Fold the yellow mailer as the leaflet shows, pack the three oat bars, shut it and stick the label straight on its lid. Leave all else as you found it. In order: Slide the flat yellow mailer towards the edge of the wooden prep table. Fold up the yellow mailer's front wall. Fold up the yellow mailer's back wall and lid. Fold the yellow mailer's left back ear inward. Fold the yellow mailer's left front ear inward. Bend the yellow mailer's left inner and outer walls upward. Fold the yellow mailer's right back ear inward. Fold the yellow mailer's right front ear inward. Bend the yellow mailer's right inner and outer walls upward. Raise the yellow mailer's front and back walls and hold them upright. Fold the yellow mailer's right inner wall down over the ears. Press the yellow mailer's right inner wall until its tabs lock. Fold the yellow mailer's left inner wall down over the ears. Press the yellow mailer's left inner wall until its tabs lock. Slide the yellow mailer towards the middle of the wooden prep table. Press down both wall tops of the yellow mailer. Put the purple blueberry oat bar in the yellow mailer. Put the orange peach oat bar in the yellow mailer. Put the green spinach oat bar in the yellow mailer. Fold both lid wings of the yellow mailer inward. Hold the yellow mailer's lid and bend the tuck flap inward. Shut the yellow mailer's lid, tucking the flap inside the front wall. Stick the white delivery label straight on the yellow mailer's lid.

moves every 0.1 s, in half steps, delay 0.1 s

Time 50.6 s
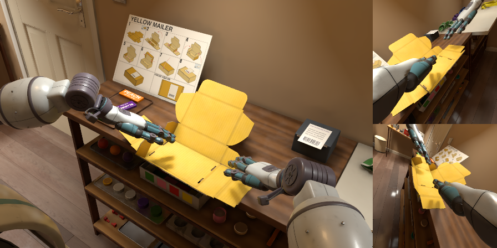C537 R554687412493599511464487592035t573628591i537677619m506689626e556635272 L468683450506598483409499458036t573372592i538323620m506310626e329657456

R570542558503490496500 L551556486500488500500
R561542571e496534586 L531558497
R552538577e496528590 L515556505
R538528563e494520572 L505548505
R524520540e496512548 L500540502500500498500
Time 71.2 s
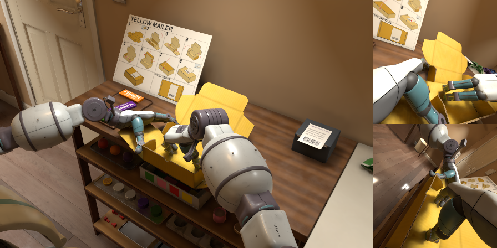C537 R502691463517596524423497564085t520505653i530611655m506611654e547650328 L483690481565550443439490421119t523543631i529340630m506340631e328676441

Rt512499500
Ri501503500 Lt499501498i502500500
Rt512499500
L502502500t500496502i501503503m500503503
Ri500503500 L499500494500502500500t501494507i501507507m500507507
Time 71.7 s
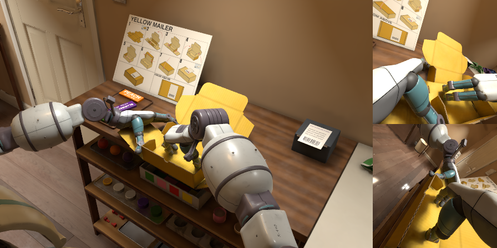C537 R502691463516596524423497563085t521505653i530611655m506611654e547650328 L483690481566550443439490421119t520543631i529340630m506340631e328676441

L496498489t501490510i501510510m500510510
L494496487502502500500t502488510i501501501m500511510
Rt513499500 L496496487500502500500t502487509i500496496m500511509
Rt513499500 L498498488t503496504m500511508
L500498490t503503497m500512508
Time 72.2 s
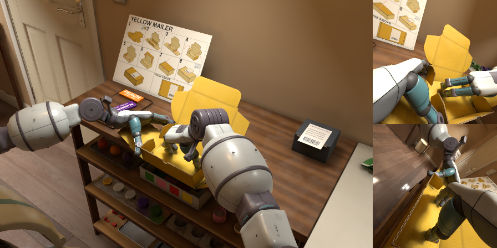C537 R502691463516596524423497563086t521505653i530612655m506611654e547650328 L481689478564549441437491423119t518534640i530343634m506354645e325675441

L501496492500496502500m500511507
L501496492t502498500i500505503m500500498
L499496492497498504500t501492505m500498497
Ri500501500 L499496492t501490507i500506504m501500497
L501494496498498502500i500504503m501504500
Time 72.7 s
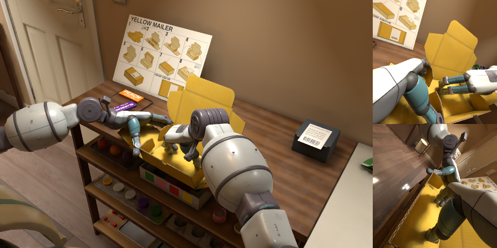C537 R502691463516596524422497563087t521505653i530613655m506611654e547650328 L480688476564550442438489422119t518534639i529345634m505356647e324675441

Ri500501500 L501496496498496502500i500504503m501506502
Rt513499500i500500501 Lm501507502
Ri500499500 Lt502498501i500502501m501508502
Rt513499501 Lt501497502i500503502m501510503
Rt512500501 L502498502t500495503i500504503
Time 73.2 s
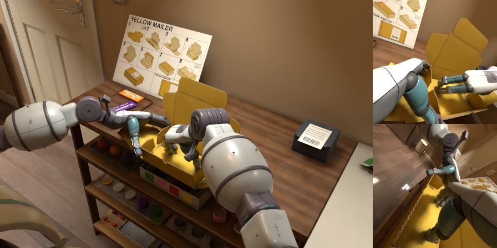C537 R502691463516596524422498563088t523503653i530612655m506611654e547650329 L480687475565550442439488422119t519528643i529350638m505358647e324674441

L503500505t500494503i500504503m502508503
Rt510502501 Lt500493503i500504503m502508503
L503500505t500492503i500504503m502508503
Rt509503500i500499500 Lt500492503i500505503m502509503
Rt502503500i500498500m500499500 Lt500492502i500505503m502510503
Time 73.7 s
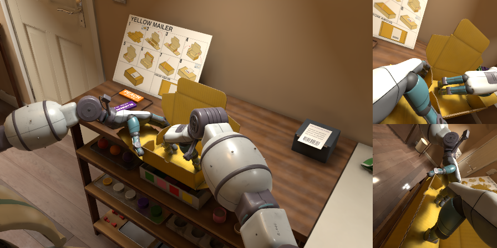C537 R502691463517596523423498563088t524503654i530612654m506611654e547649329 L480687476565550442440487421119t519522646i529356642m506362650e324674441

Rt499507500i500495500m500498500 Lt500492502i500506503m502511503
Rt499512501i500492501m500496500 L504502501t500491502m501512503
Rt499510501i500494501m500498500 Lt500492503i500504502
Rt500508500i501495500 Lt500491503i500503502m501512503
Rt501506500i501496500m500502500 Li500503502
